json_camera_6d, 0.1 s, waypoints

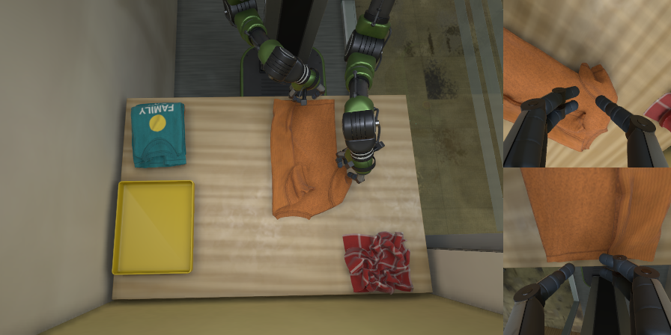R 191 -247 1106, 19 22 96, -98 2 19, 35, tips 0 -27 146, 12 26 146, -12 25 147. L 303 4 1010, -1 22 97, 48 86 -19, 24, tips 0 21 146, 12 -20 147, -12 -20 146. Base. Camera 1093, 1 -22 -97
{"right": {"position": [0.191, -0.247, 1.106], "rotation": [-0.026, 0.975, -0.220, -0.982, 0.017, 0.189], "gripper": 0.035, "thumb": [0.000, -0.027, 0.146], "index": [0.012, 0.026, 0.146], "middle": [-0.012, 0.025, 0.147]}, "left": {"position": [0.303, 0.004, 1.010], "rotation": [0.877, -0.466, 0.117, 0.481, 0.856, -0.192], "gripper": 0.024, "thumb": [0.000, 0.021, 0.146], "index": [0.012, -0.020, 0.147], "middle": [-0.012, -0.020, 0.146]}, "base": [0.000, 0.000, 0.000]}

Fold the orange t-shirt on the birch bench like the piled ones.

{"right": {"position": [0.196, -0.247, 1.106], "rotation": [-0.017, 0.975, -0.220, -0.985, 0.021, 0.170], "gripper": 0.030, "thumb": [0.000, -0.023, 0.145], "index": [0.012, 0.023, 0.145], "middle": [-0.012, 0.021, 0.146]}, "left": {"position": [0.312, 0.007, 1.013], "rotation": [0.812, -0.566, 0.146, 0.584, 0.794, -0.171], "gripper": 0.022, "thumb": [0.000, 0.020, 0.146], "index": [0.012, -0.020, 0.147], "middle": [-0.012, -0.019, 0.146]}, "base": [0.000, -0.001, 0.000]}
